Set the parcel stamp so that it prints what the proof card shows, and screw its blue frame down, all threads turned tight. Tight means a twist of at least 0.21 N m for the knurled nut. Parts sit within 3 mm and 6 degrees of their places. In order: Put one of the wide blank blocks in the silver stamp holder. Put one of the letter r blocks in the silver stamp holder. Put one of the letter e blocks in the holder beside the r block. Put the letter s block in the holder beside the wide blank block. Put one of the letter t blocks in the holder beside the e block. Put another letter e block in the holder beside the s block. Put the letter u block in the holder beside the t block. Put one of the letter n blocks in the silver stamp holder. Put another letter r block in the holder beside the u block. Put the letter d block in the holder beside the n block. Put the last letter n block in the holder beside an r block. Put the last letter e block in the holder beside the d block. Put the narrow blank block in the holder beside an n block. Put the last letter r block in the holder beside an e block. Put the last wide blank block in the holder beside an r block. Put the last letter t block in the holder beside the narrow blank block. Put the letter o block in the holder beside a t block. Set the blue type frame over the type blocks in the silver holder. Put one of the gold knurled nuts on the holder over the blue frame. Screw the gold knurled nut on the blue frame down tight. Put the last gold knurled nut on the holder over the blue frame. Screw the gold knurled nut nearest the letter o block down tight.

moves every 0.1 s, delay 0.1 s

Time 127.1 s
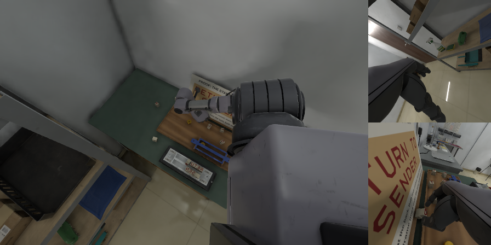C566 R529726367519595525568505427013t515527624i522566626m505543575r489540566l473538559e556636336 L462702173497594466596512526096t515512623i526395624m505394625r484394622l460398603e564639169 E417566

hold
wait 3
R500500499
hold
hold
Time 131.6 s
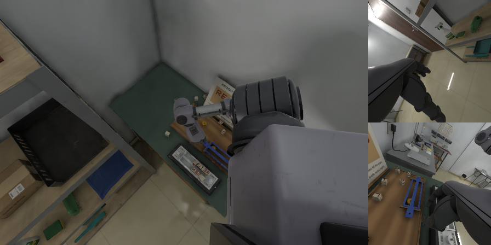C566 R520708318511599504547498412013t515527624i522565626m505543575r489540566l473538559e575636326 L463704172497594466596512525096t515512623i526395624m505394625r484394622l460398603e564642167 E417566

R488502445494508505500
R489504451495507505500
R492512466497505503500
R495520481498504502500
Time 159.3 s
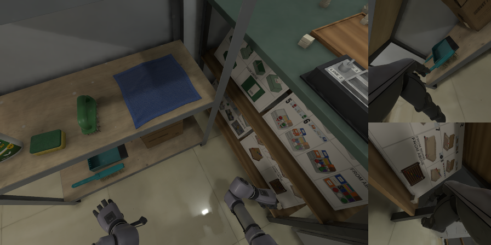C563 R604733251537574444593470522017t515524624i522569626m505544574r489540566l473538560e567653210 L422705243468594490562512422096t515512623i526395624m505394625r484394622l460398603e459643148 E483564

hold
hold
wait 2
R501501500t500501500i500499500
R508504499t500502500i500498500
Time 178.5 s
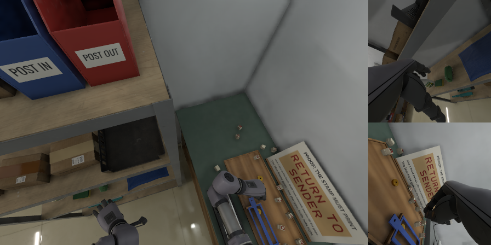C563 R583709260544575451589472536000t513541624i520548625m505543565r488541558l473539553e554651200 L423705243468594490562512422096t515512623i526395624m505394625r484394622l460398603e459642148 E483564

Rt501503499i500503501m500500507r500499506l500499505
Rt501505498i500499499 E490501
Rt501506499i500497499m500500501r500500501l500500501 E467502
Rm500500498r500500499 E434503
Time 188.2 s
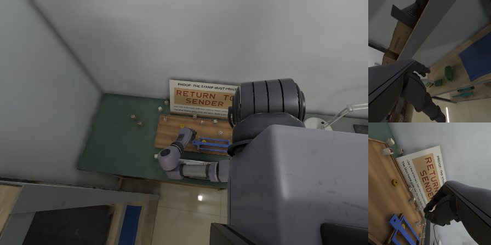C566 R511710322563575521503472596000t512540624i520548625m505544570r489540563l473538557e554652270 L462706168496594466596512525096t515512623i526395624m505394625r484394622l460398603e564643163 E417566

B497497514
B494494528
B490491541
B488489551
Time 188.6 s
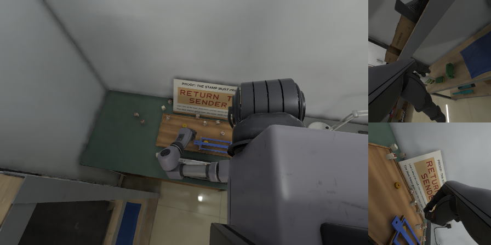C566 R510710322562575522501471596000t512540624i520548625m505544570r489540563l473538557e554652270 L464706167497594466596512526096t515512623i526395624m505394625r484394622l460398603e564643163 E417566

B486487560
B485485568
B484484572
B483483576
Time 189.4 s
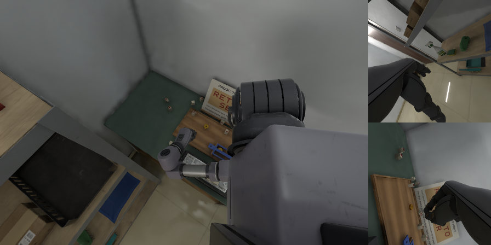C566 R509710322562575523498471596000t512540624i520548625m505544570r489540563l473538557e554652272 L467706166498594467595512529096t515512623i526395624m505394625r484394622l460398603e568644165 E417566

B488488554
B490491543
B493494531
B496496518
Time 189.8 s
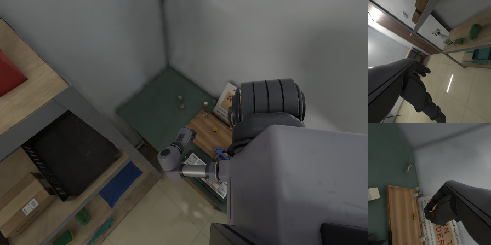C566 R509706317563575522501471596000t512540624i520548625m505544570r489540563l473538557e552648267 L462702163497594467596512526096t515512623i526395624m505394625r484394622l460398603e564639159 E417566

hold
hold
hold
hold
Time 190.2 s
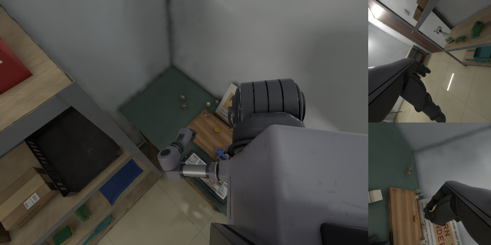C566 R510706318563575520503471596000t512540624i520548625m505544570r489540563l473538557e552648266 L460702164496594466596513524096t515512623i526395624m505394625r484394622l460398603e562639158 E417566

hold
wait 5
R500493501t501501499i501504501
R499486505500501501500t500494500i501511502m500500502r500500501l500500501
R498488516499503504500t500485500i502521503m500500504r500500503l500499502
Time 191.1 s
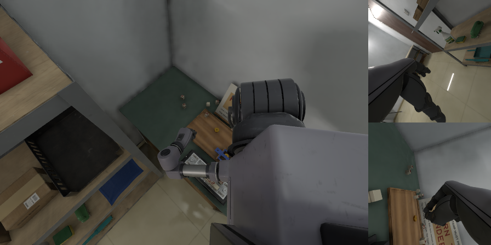C566 R510705318563575520503471596000t512539624i520548625m505544570r489540563l473538557e553648266 L460702164496594466596512525096t515512623i526395624m505394625r484394622l460398603e562639158 E417566

R496494529498506507500t500483500i502524502m500500504l500499503
R494500543497509510500t501487500m500500503
R492504552497511513500t501495500r500500501
R492506557498512514500i500501498
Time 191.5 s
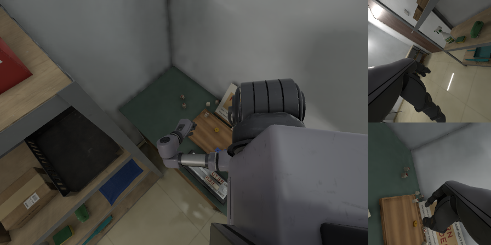C566 R508703329556581513514475596018t512524624i522569628m505543574r489540565l473537559e553649277 L460702164496594466596512525096t515512623i526395624m505394625r484394622l460398603e561639158 E417566

R492507557499512515500t501501501i500497499
R492507556500513515500i500497499
R492507556500513515500t501501500
R492507555501513515500t501501500i500499500
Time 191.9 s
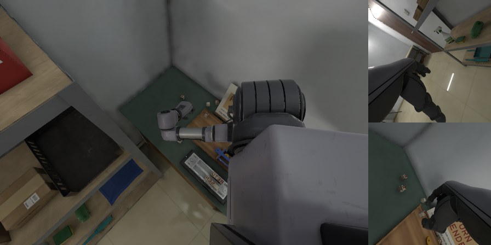C566 R504706354539592503537482591019t514523624i522570626m505543574r489540566l473537560e551646303 L460702164496594467596512525096t515512623i526395624m505394625r484394622l460398603e561639158 E417566

R493507556503514515500t501501500i500499500
R492508557504514515500
R492509555504513515500t501501500i500499499
R493514547504512513500
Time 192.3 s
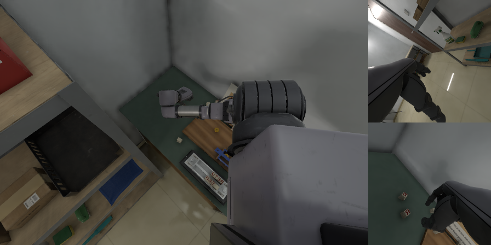C566 R500710378518598500558490581017t515524624i522569626m505543574r489540566l473537560e547640322 L460702164496594467596512525096t515512623i526395624m505394625r484394622l460398603e561639158 E417566

R495521537504510510500t500501500
R497527521503506506500
R499530509
R500525501
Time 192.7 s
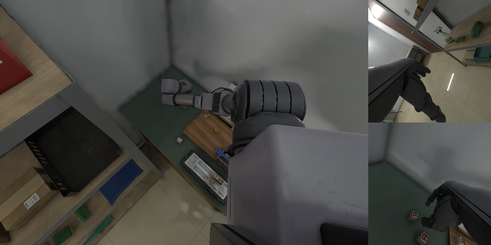C566 R497718395503600504570496571016t515525624i522568625m505543574r489540566l473537560e537638327 L460702164496594466596512524096t515512623i526395624m505394625r484394622l460398603e562639158 E417566

R499516499
R500508498
hold
hold
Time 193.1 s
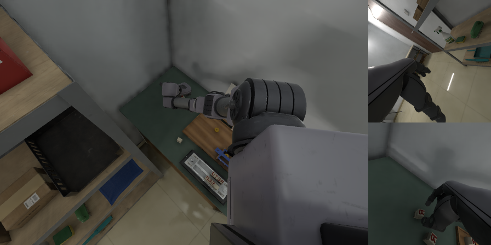C566 R497725395502600504570495571016t515525624i522568625m505543574r489540566l473537560e530639324 L460702164496594466596512525096t515512623i526395624m505394625r484394622l460398603e562639158 E417566

hold
hold
R501508503500501501500
R501515506t500501500
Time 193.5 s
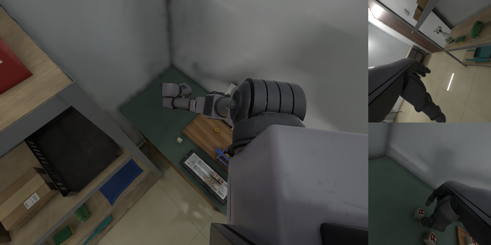C566 R498727396502600504571496571016t515525624i522568625m505543574r489540566l473537560e528639324 L460702164496594466596512525096t515512623i526395624m505394625r484394622l460398603e562639158 E417566

R500516504t500504500i500496500
R500514501
Rt500504500
R500502500t500504500i500496500
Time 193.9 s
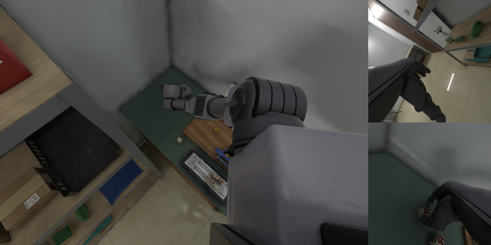C566 R498732397502600504571496570011t515529624i522565625m505543574r489540566l473537560e521638323 L460702164496594466596513524096t515512623i526395624m505394625r484394622l460398603e562639158 E417566

Rt500504500i500496500
Rt500504500
Rt500501500
Rt501504499i500496499m500500499l500500499
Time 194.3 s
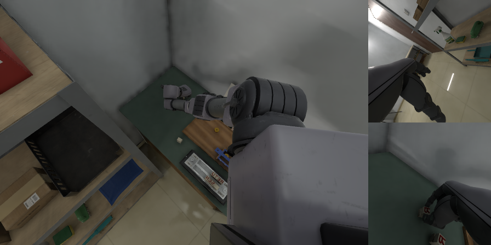C566 R498732397502600504571496570006t515532625i522562626m505543574r489540566l473537560e520638323 L460702164496594466596512525096t515512623i526395624m505394625r484394622l460398603e562639158 E417566

R500499500t501509497i499490497m500500497r500500497l500500498
R500491500t501514495i499487495l500500497
R499482500500499500500t501513496m500500497r500500497
R495471496500494500500t502513496i499486495m500500497r500500497l500500498
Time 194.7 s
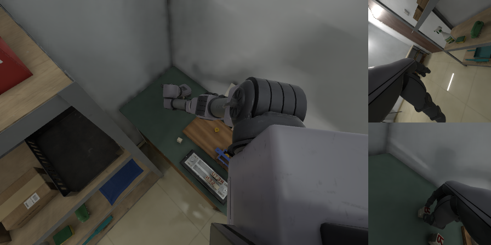C566 R498728397502600504571496571004t514533624i522560625m505543571r489540563l473537557e526639324 L460702164496594466596512525096t515512623i526395624m505394625r484394622l460398603e562639158 E417566

R489463490500488500500m500500497l500500498
R482467483500480500500m500500497r500500497l500500498
R474476477500471500500t504513496i499487495m500500497r500500497l500500498
R468482472499466500500
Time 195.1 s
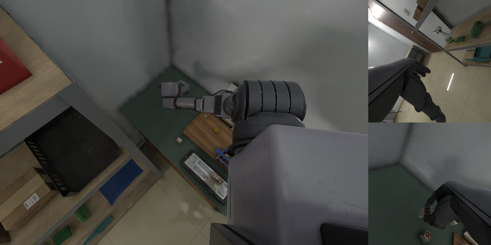C566 R492716392501600505553495585004t513533624i522560625m505543568r489540560l473537555e540638325 L460702164496594466596512525096t515512623i526395624m505394625r484394622l460398603e561639158 E417566

R468487472499465500500m500500497r500501497l500501498
R469490473500466500500
R468490472500465500500
R468489472500465500500m500501498r500501499l500501498
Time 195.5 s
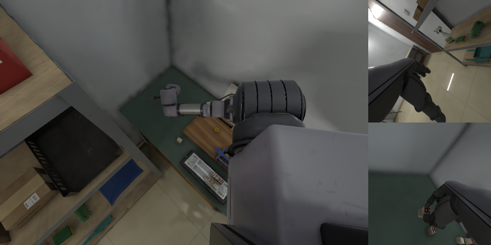C566 R476709378499600505497495600004t514533624i522560625m505544565r488541557l473538553e550640321 L460702164496594466596512525096t515512623i526395624m505394625r484394622l460398603e561639158 E417566

R468489473500465501500
R470490473500465501500
R472491473499465501500
R474491472499465500500r500501499l500501500
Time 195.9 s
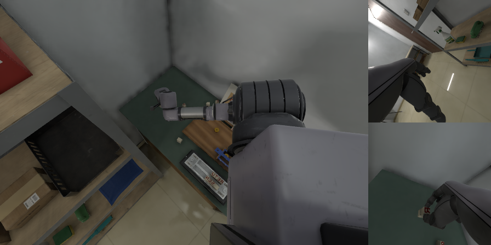C566 R463705366497600503448495585004t514533624i522560625m505545563r488542556l472539551e554640319 L460702164496594466596512525096t515512623i526395624m505394625r484394622l460398603e561639158 E417566

R478491472500465500500
R483493472500466501500
R487494471499465501500
R492495471499465500500
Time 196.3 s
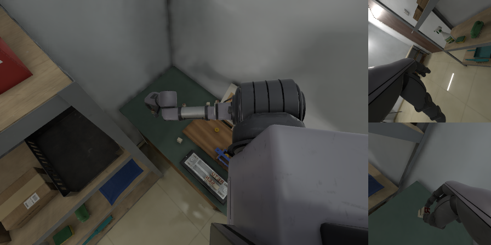C566 R456702355496600502416495554004t514533624i522560625m505545563r488543555l472540551e555639320 L460702164496594466596512525096t515512623i526395624m505394625r484394622l460398603e562639158 E417566

R496495471499465500500
R502497470499466500500
R507498468499465500500
R514499467499465500500
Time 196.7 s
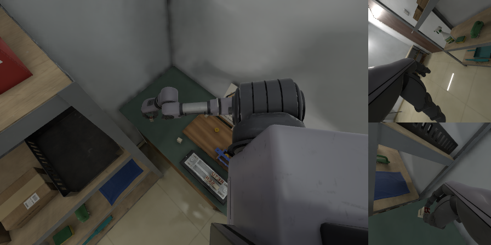C566 R455700342496600500400496506004t514533624i522560625m505545563r488543555l472540551e558636324 L460702164496594466596512525096t515512623i526395624m505394625r484394622l460398603e562639158 E417566

R519500467499465500500
R527503467499465500500
R534504465499464500500
R542506464499465499500
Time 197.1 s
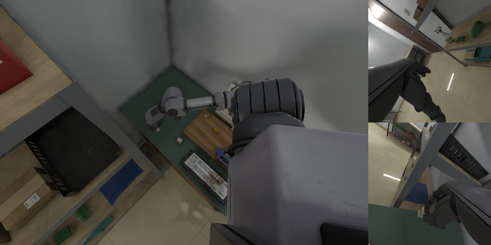C566 R466701326496600498414496450004t514533624i522560625m505545563r488543555l472540551e564628331 L460702164496594466596512525096t515512623i526395624m505394625r484394622l460398603e562639158 E417566

R546507464499465499500
R548507464499465499500
R550508463499465499500
R549508463499465499500
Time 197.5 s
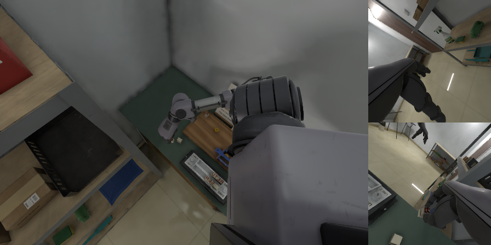C566 R484703311498600497445496417004t514533624i522560625m505545563r488543555l472540551e570625331 L460702164496594466596512525096t515512623i526395624m505394625r484394622l460398603e561639158 E417566

R549508464499465499500
R549508464499465499500
R548508464499466498500
R548507463500466498500
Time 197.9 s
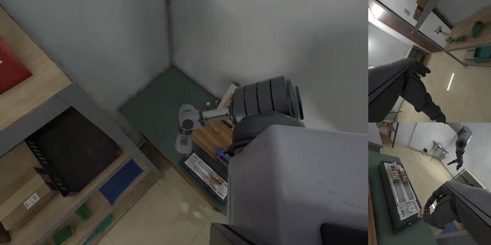C566 R505706296500600496493496400004t514533624i522560625m505545563r488543555l472540551e577629320 L460702164496594466596512525096t515512623i526395624m505394625r484394622l460398603e561639158 E417566

R548508463500466499500
R542508468500470499500
R534507474500476498500
R522508483500484498500
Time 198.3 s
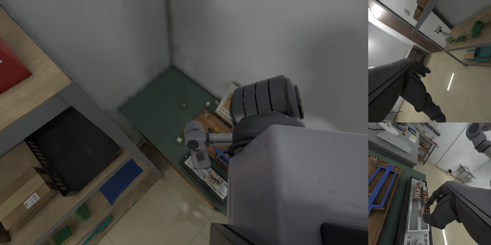C566 R524709281502600496539496408004t514533624i522560625m505545563r488543555l472540551e583635292 L460702164496594466596512525096t515512623i526395624m505394625r484394622l460398603e561639158 E417566

R510511492500493499500
R503509498
R501503500500499499500
hold
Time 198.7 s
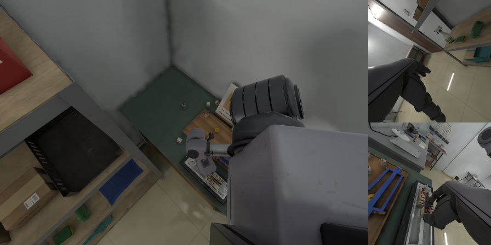C566 R528712278503600496548495413004t514533624i522560625m505545563r488543555l472540551e582637279 L460702164496594466596512525096t515512623i526395624m505394625r484394622l460398603e562639158 E417566

hold
hold
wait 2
R499504500501501499500
R499509500502502498500
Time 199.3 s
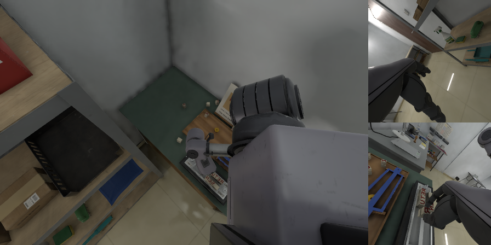C566 R528712278503600497548495413004t514533624i522560625m505545563r488543555l472540551e582637279 L460702164496594466596512525096t515512623i526395624m505394625r484394622l460398603e562639158 E417566

R499513500
R500514500t505514496
R501513500
R501510500
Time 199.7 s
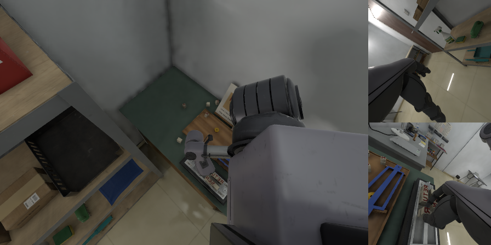C566 R528718278505600498547496412005t516533624i522560625m505545563r488543555l472540551e579638278 L460702164496594466596512525096t515512623i526395624m505394625r484394622l460398603e562639158 E417566

R501508500
R501507501
R501505501
Rt503513496
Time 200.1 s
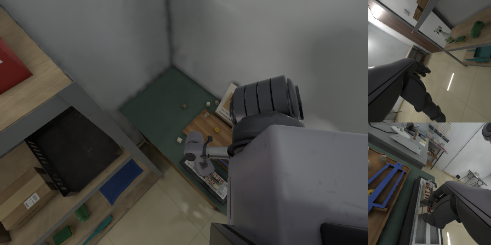C566 R528721278505600498547496412004t516533624i522560625m505545563r488543555l472540551e579639278 L460702164496594466596512525096t515512623i526395624m505394625r484394622l460398603e562639158 E417566

hold
hold
R502495501
R501489502
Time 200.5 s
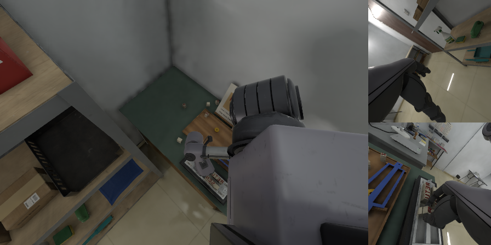C566 R528721278505600498547496412004t515534624i522560625m505545563r488543555l472540551e579639278 L460702164496594466596512525096t515512623i526395624m505394625r484394622l460398603e562639158 E417566

R500485501
R499484500
R499485500
R500490501
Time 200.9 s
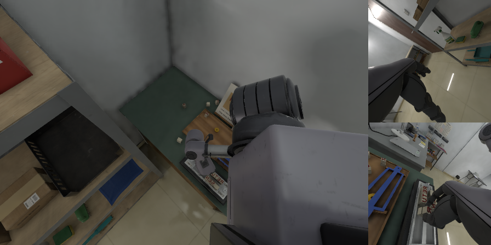C566 R528714278505600498547496412004t516533624i522560625m505545563r488543555l472540551e581637279 L460702164496594466596512525096t515512623i526395624m505394625r484394622l460398603e562639158 E417566

R500495501
hold
hold
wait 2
R501500500497499503500
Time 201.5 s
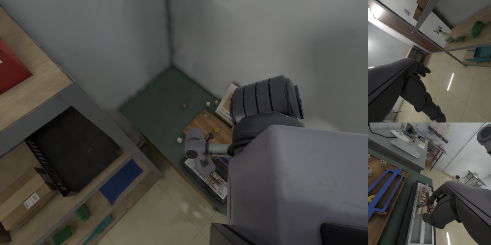C566 R528712278505600498547496412004t516533624i522560625m505545563r488543555l472540551e582637279 L460702164496594466596512525096t515512623i526395624m505394625r484394622l460398603e562639158 E417566

R501500501494498507500
R503501503489497511500
R503501504485497514500
R504501504485498514500t502513496
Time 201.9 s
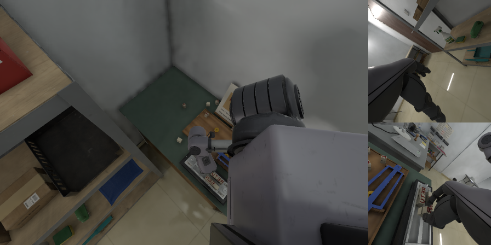C566 R528713278496599489550493414004t516533624i522560625m505545563r488543555l472540551e585634287 L460702164496594466596512525096t515512623i526395624m505394625r484394622l460398603e561639158 E417566

R503502503487498511500
R501507500492499507500
R500512500
R501514499
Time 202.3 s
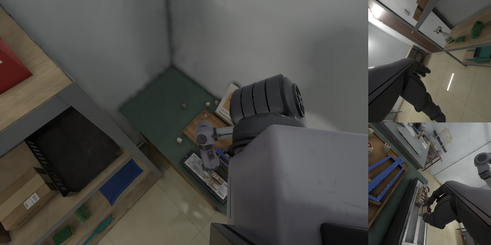C566 R528715279480594471554486417004t515533624i522560625m505545563r488543555l472540551e588630301 L460702164496594466596512525096t515512623i526395624m505394625r484394622l460398603e561639158 E417566

R501513500
R500510500
R500508500
R500507500
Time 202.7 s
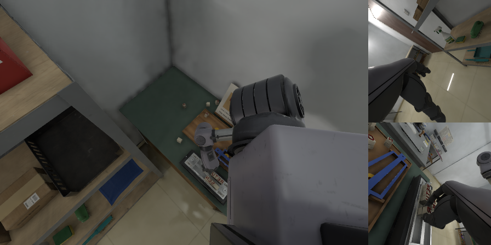C566 R528720279480594471554486417004t515533624i522560625m505545563r488543555l472540551e586632298 L460702164496594466596512525096t515512623i526395624m505394625r484394622l460398603e562639158 E417566

R501505501
R500503501
hold
hold
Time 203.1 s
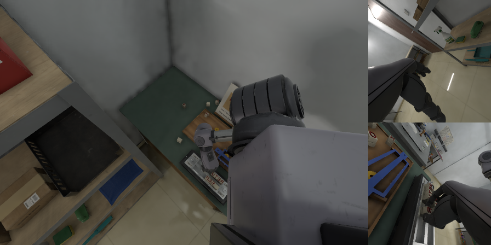C566 R529722279480594471554486417004t515534624i522560625m505545563r488543555l472540551e585632298 L460702164496594466596512525096t515512623i526395624m505394625r484394622l460398603e562639158 E417566

hold
Rt501506498i499493498
Rt501500500i500499500
Rt500499500i500501500
hold
Rt500499500i500501500
Ri500501500
Rt500498500i500502500
hold
R500494500i500501500m500500501r500499501l500500501
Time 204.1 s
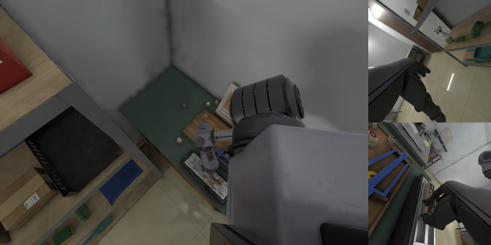C566 R529722279480594471554486417009t515531624i522563625m505545563r488543555l472540551e585632298 L460702164496594466596512525096t515512623i526395624m505394625r484394622l460398603e561639158 E417566

R500483500t500499500m500499505r500499505l500499504
R501476500t500496500i500503500m500500506r500498507
R501475500t500495500i500504500m500500506r500498508l500499505
R500480499m500500506r500498506l500499504
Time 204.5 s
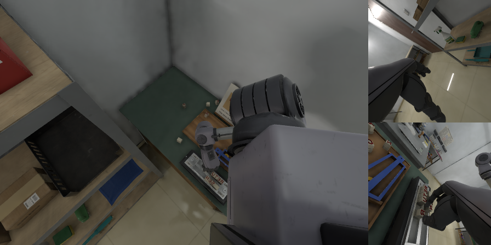C566 R529714279480594472554486417012t514528624i522565625m505544568r488541561l473539555e588629301 L460702164496594466596512525096t515512623i526395624m505394625r484394622l460398603e561639158 E417566

Rm500499505l500499504
R500498500r500500502
hold
hold
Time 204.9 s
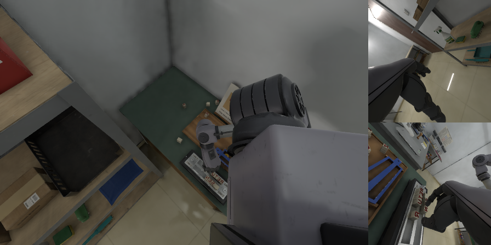C566 R529710279480594471554486417016t514525624i522568625m505543574r489540566l473538559e590627303 L460702164496594466596512525096t515512623i526395624m505394625r484394622l460398603e562639158 E417566

B498502495
B491509481
B481518463
B474525449
